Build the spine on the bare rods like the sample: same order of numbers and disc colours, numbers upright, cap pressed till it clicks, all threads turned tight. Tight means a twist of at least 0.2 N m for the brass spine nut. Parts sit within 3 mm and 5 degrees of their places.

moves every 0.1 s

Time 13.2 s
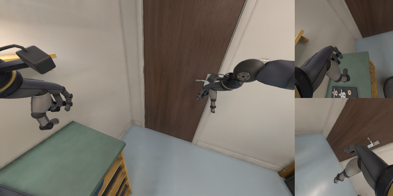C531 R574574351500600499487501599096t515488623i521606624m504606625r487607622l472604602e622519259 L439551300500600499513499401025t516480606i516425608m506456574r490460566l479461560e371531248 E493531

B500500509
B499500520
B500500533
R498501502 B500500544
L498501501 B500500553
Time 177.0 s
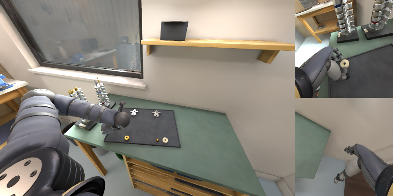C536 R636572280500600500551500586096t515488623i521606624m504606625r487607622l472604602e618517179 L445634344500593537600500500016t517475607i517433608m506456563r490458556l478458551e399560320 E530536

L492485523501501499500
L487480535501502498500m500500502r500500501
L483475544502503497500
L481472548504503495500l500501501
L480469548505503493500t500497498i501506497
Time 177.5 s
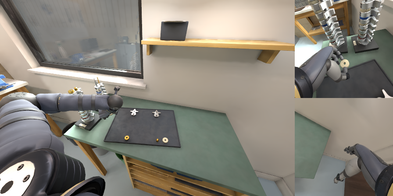C536 R636572280500600500551500586096t515488623i521606624m504606625r487607622l472604602e618517178 L437620367508591541600493495016t517475607i517433608m506456565r490458557l479459552e391559311 E530536

L479463545506504492500t500496498i501507497m500500499r499499499l500500499
L478458540507504491500t500495498i501508497m500499498
L478452532506504492500t500494497l500499499
L479447525505505495500i502509496r500500499
L481444518503505499500i502508496
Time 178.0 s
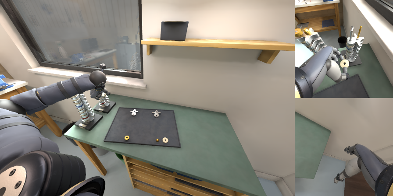C536 R636572280500600500551500586096t515488623i521606624m504606625r487607622l472604602e619517178 L426595385523585547597482486016t516475607i518433608m506455563r490457556l478458551e384560302 E530536

L482443515500505504500t500497498i501506497
L483447515496505509500
L484454517494506513500t501496498i501507497
L482468520494506513500t501495498i501508497e513486516
L480481522496504510500t501494497i502509496e510489511
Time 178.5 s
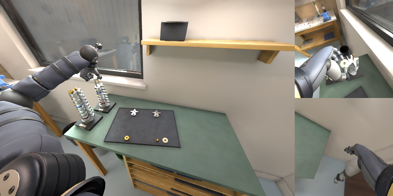C536 R636573280500600500551500586096t515488623i521606624m504606625r487607622l472604602e618517178 L416572393513591539597496477016t516475607i517433608m506455563r490457556l478458551e388555308 E530536

L481492519498503506500e506492506
L484498515e502497502
L491501509500501500500t501495498i501508497
L497501503t500497498i500506497
Lt500498498i500505498
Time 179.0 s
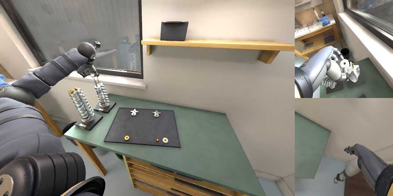C536 R636573280500600500551500586096t515488623i521606624m504606625r487607622l472604602e618517178 L409570400510593536597500474016t516475607i517433608m506455563r490457556l478458551e390553310 E530536

L500500500m500501501r500500501l501500501
Ll501501501
Lm500501502
hold
hold
L501504499499500501500
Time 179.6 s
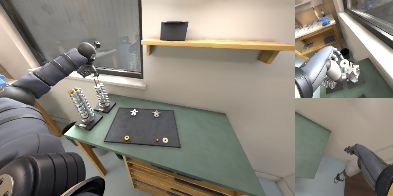C536 R636573280500600500551500586096t515488623i521606624m504606625r487607622l472604602e618517178 L409571400510593536597500474015t516475607i517433608m506456565r490457557l479459552e390553310 E530536

L502509498498500501500
L501510499498500501500
L500510500
L500513500
L500518499
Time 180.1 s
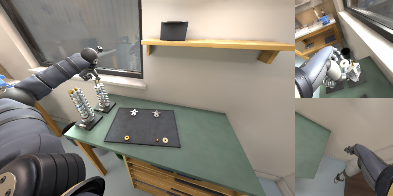C536 R636573280500600500551500586096t515488623i521606624m504606625r487607622l472604602e618517178 L410576399509594534597500474015t516475607i517433608m506456565r490457557l479459552e390554310 E530536

L500524500
L500527500
L500523500
L500517500t501499499i501504498r500500501
L500510500t500499500i500501500r500501500
